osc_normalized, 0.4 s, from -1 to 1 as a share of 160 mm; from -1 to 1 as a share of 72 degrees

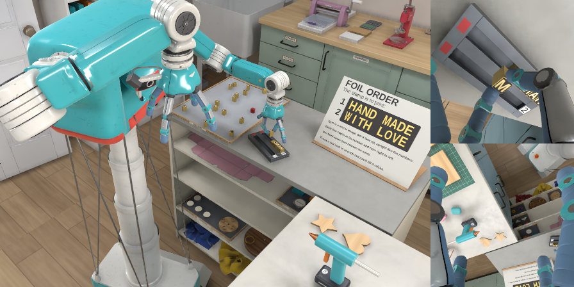R 381 -300 524, 0 0 -100, 0 100 0, 126, tips 0 -73 123, 72 0 123, 0 72 123, -72 0 123. L 439 363 70, -1 -1 -100, 66 75 -1, 15, tips 0 14 123, 92 0 112, 0 -14 124, -89 0 114. Base. Camera 699 -923 990, -29 74 -61, 93 36 1

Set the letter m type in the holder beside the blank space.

[0.000, 0.000, 0.000, 0.000, 0.000, 0.000, -1.00, 0.000, 0.000, 0.000, 0.000, 0.000, 0.000, 0.000, 0.000, 0.000, 0.000, 0.000, 0.000, 0.025, -0.008, -0.037, 0.000, 0.001, -0.003, 0.99, 0.000, 0.000, 0.000, 0.000, 0.000, 0.000, 0.000, 0.000, 0.000, 0.000, 0.000, 0.000, 0.000, 0.000, 0.000]
